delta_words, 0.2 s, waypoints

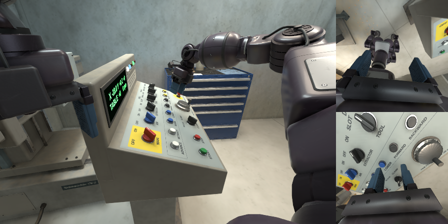R 42 218 655, -34 94 -4, 60 25 76, 42. L -151 112 136, 0 100 0, 64 0 77, 94. Camera 1272, 0 45 89, 100 0 0

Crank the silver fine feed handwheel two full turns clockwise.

R right 50 down 12 away 39 tipaway 0 L right 0
